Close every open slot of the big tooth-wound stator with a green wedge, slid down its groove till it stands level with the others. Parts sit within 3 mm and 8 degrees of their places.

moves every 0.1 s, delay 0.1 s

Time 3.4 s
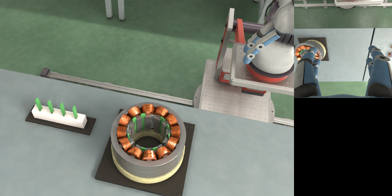C552 R581626382500600501597500477126t518426647i518574647m482574647r482426647e623554466

hold
B500496500
B500486500
B499472500
B499458499
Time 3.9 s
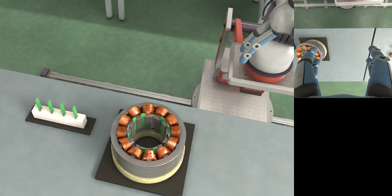C552 R577626383500600501597500477126t518426647i518574647m482574647r482426647e621554467

B500447499
B499440499
B498437500
B499437500
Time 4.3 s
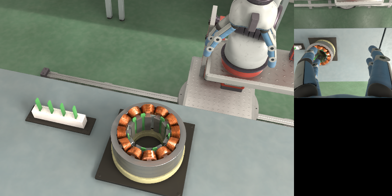C552 R555626389500600501597500477126t518426647i518574647m482574647r482426647e600554472

B500441499
B500449499
B499460500
B499472500
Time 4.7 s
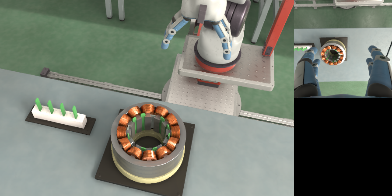C552 R531626394500600501597500477126t518426647i518574647m482574647r482426647e576554478

B500486500
hold
hold
hold
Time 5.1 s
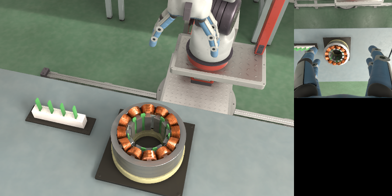C552 R526626396500600501597500477126t518426647i518574647m482574647r482426647e569554480

hold
hold
R493502500500501500500t500502500i500498500m500498500r500502500
R486505499500503500500t500506500i500494500m500494500r500506500
R477509498500505500500t500509500i500491500m500491500r500509500
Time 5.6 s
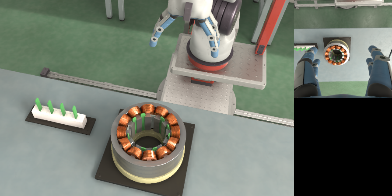C552 R526626396500600501597500476126t518427647i518573647m482573647r482427647e569554479

R471512497499505500500t500510500i500490500m500490500r500510500
R468513497499504501500t500510500i500490500m500490500r500510500
R468512498499503501500t500507500i500489500m500489500r500511500
R468512498499502501500t500506500i500489500m500489500r500511500
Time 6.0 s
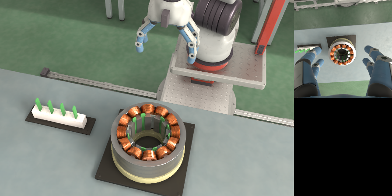C552 R514631395500600500595499470107t518438647i518562647m482562647r482438647e566554473

R468512497499502501500t500505500i500489500m500489500r500511500
R469512497t500506500i500489500m500489500r500511500
R468513497499501501500t500507500i500489500m500489500r500511500
R469513498t500508500i500489500m500489500r500511500
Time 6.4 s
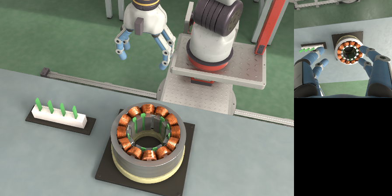C552 R501636394500600498595500468087t518446647i518549647m482549647r482451647e561554466

R469512498499501501500t500508500i500489500m500489500r500511500
R469513498499500501500t500509500i500488500m500488500r500512500
R469514497t500509500i500488500m500488500r500512500
R469514497499499501500t500509500i500488500m500488500r500512500
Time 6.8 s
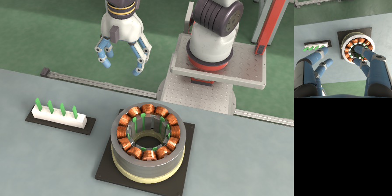C552 R488641393499600497594499467064t518456647i518536647m482536647r482464647e553555459

R469514497498499501500t500509500i500488500m500488500r500512500
R470515498t500510500i500488500m500488500r500512500
R471516498499499501500t500511500i500489500m500489500r500511500
R471516498499498501500t500511499i500494499m500494499r500506499
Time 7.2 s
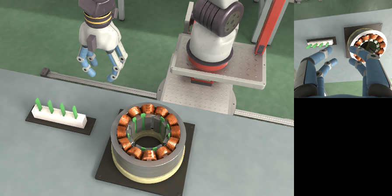C552 R475648392499600495595499468039t518467647i518522647m482522647r482478647e544557454

R471517497499498501500t500511499i500495499m500495499r500505499
R472519497499498501500t500511500
R473520498499498501500t500503499i500494498m500494498r500506498
R475521498499498501500t500511496i500480492m500480492r500520492
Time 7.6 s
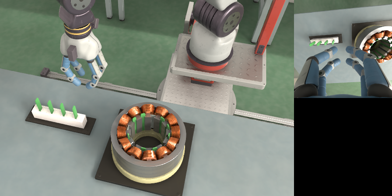C552 R463655391499600494596500471018t518481646i518515646m482515646r482485646e535560448

R477523498499498501500t500501500i500500501m500500501r500500501
R480526498499498501500t500502500i500499500m500499500r500501500
R484528499499498501500t500510497i500491496m500488494r500512494
R490524499t500500501i500506502m500505501r500495501
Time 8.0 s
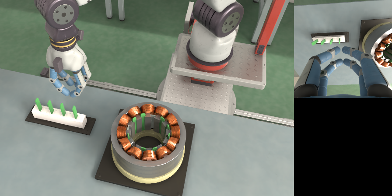C552 R453665390498600493596500474006t518486645i518508645m482509645r482491645e526564444

R495518500499499500500
R499512500
R500507500
hold
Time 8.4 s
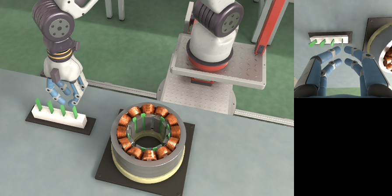C552 R450673390498600491597500475010t518486646i518512646m482512646r482488646e521567442

Ri500501500
R500500500
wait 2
R499505498
R498512496
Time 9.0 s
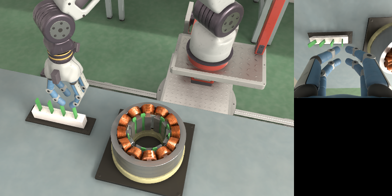C552 R450674390498600491597500475012t518486646i518514647m482514646r482486646e521567442

R497521494
R497526494
R498524496
R500517499
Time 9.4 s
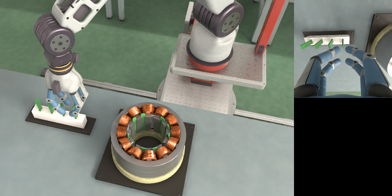C552 R449683388498600492597500475012t518486646i518514647m482514646r482486646e517570439

R500509500
R500505500
R500502500
R500501500
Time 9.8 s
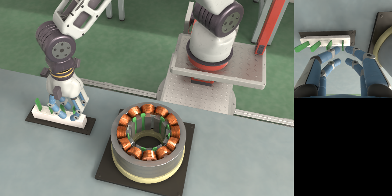C552 R449687388498600491597500475012t518486646i518514647m482514646r482486646e515571437

R500501500
hold
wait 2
R500501501t500503500i500496500m500498500r500502500
R501501501t500505500i500495500m500496500r500504500
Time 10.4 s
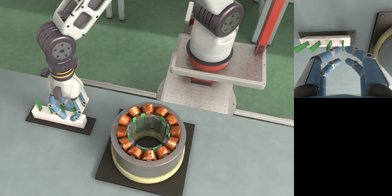C552 R449687388498600491597500475012t518486646i518514647m482514646r482486646e515571437

Ri500495500
Rt500505500i500495500m500496500r500504500
Rt500505500i500495500m500496500r500504500
R500499500t500499500i500499500m500496501r500504501
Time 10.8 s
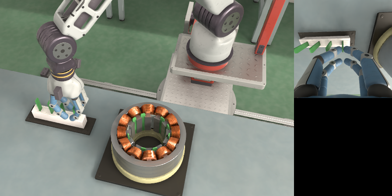C552 R449687388498600491597500475002t518491647i518509647m482509646r482491646e515571437

R500494500t500499499m500496500r500504500
R500485500t500507497i500490496m500494497r500506497
R500470500t500520491i500475486m500478487r500522487
R501457500t500529484i500462474m500466475r500534475
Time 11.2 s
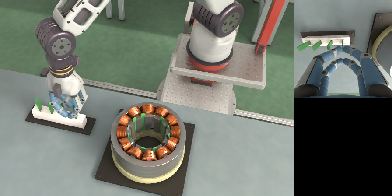C552 R449683388498600491597500475000t518492646i518508647m482506646r482494646e517570438

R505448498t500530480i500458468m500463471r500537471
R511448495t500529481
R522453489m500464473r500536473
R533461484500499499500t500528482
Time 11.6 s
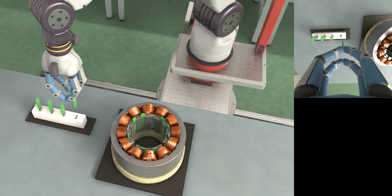C552 R452662386498600491597500475000t518494646i518507647m482505644r482495645e524565442

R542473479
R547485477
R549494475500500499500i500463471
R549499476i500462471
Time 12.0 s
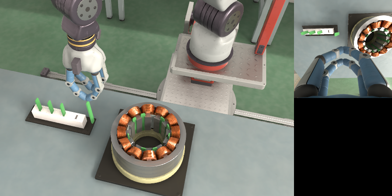C552 R470652377498600491597500476000t518497645i518504645m482505645r482495645e536561444

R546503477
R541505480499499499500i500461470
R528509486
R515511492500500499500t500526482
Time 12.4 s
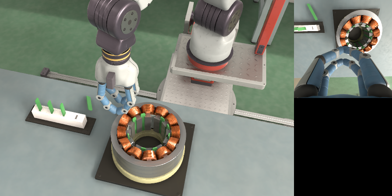C552 R488653368499600491597499477000t518497645i518505646m482505645r482495645e543559444

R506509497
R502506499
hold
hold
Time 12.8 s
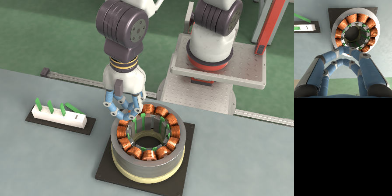C552 R491656367499600491597499476000t518497645i518505646m482505645r482495645e544559443

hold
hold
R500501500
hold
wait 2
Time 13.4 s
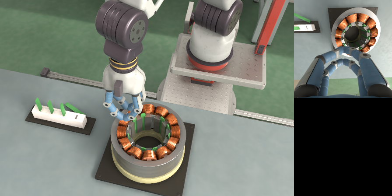C552 R491657367499600491597498476000t518497645i518505646m482505645r482495645e544559443

R493499503
R484499507t500526483i500461470
R470499513t500518489i500470480m500473483r500527483
R459500518t500502498i500490494m500492496r500508496
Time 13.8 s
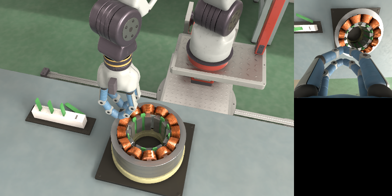C552 R486656369499600491597498476000t518497645i518505646m482505645r482495645e543559443

R451500522t500491501i500506500m500507501r500493501
R449500523t500491502i500509501m500509502r500491502
R447500524t500493501i500508501
R447502524
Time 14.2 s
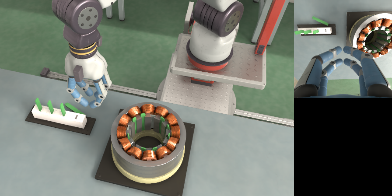C552 R466656378500600491597498476006t518488646i518510646m482511646r482489646e534561443

R449509522501501502500
R453520520i500501500
R462534517
R472545512
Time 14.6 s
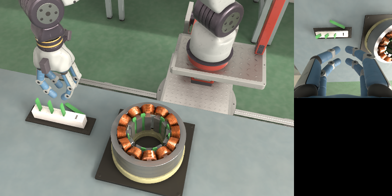C552 R445662387499600492597499475012t518486646i518514647m482514647r482486647e522566442

R484549506500500501500
R492547503
R498536501
R500524500
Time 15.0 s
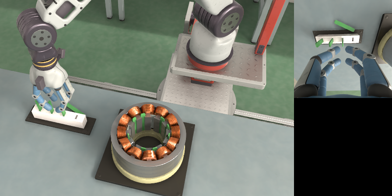C552 R439682390499600492597499475012t518486646i518514647m482514647r482486647e512573439

R501513500
R500507500
R500503500
hold
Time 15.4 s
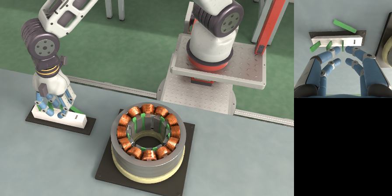C552 R439687390498600492597500475012t518486646i518514647m482514647r482486647e510575437

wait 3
R501501500t500503500i500496500m500496500r500504500
R501502500t500504500i500495500m500495500r500505500
Rt500504500i500495500m500495500r500505500
Rt500504500i500495500m500494500r500506500
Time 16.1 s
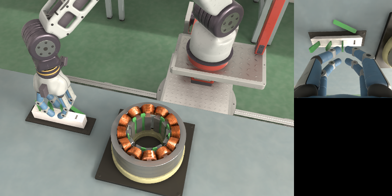C552 R439687390498600492597500475007t518488646i518512647m482511647r482489647e510575437

Rt500504500i500495500m500495500r500506500
R500499500t500502500i500498500m500495500
R500494500t500510495i500484492m500485492r500515492
R500485500t500521488i500469480m500470480r500530480
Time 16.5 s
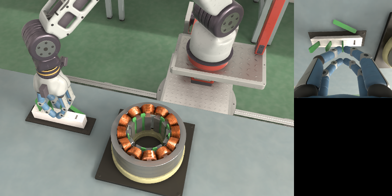C552 R439687390498600492597500475002t518491647i518509648m482507648r482493648e510575437

R500471501t500529480i500459468m500461468r500539468
R501458500t500527482i500461470m500462470r500538470
R505450498t500528482i500460470m500462470r500538470
R511449495
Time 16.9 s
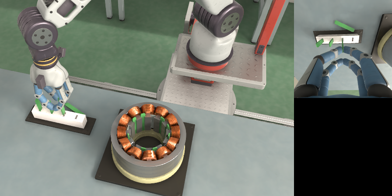C552 R439676390498600491597500475000t518494645i518507646m482505645r482495646e514571439

R521453491t500527483
R531461487
R541472482500499499500
R546483479
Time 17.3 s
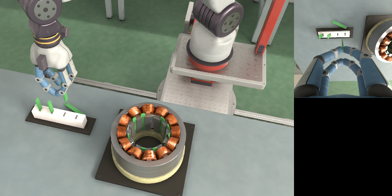C552 R448657387498600492597500475000t518494645i518507646m482505645r482496646e524565443

R549492478
R550497478500500499500
R550500477
R549501477
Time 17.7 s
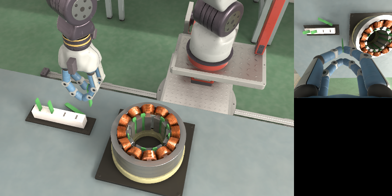C552 R468652377498600492597500476000t518494645i518507646m482505645r482496646e535561444

R546503480499499499500
R539505483
R526509488
R515511493500500499500
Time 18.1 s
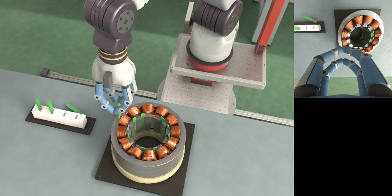C552 R487653369499600491597499477000t518494645i518507646m482505645r482496646e543559444

R506509498
R502505499
R499503500
hold
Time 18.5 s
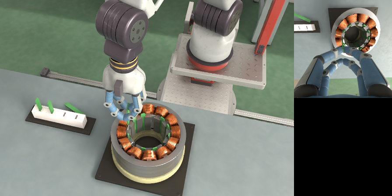C552 R491657367499600491597498477000t518494645i518507646m482505645r482496646e544559443

hold
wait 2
R500501500
R500503500
R500504500
